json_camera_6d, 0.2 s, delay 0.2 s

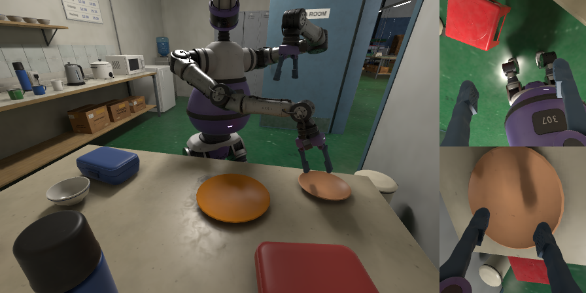R 344 76 712, 31 94 16, -68 10 72, 61. L 285 -299 866, 0 90 44, -85 24 -47, 100. Camera 454, 0 -90 -44
{"right": {"position": [0.344, 0.076, 0.712], "rotation": [-0.660, 0.337, -0.671, -0.684, 0.100, 0.722], "gripper": 0.061}, "left": {"position": [0.285, -0.299, 0.866], "rotation": [0.531, 0.375, -0.760, -0.847, 0.237, -0.475], "gripper": 0.100}}

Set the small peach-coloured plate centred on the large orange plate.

{"right": {"position": [0.308, 0.074, 0.744], "rotation": [-0.659, 0.336, -0.672, -0.728, -0.065, 0.682], "gripper": 0.037}, "left": {"position": [0.285, -0.299, 0.866], "rotation": [0.531, 0.375, -0.760, -0.847, 0.237, -0.475], "gripper": 0.100}}
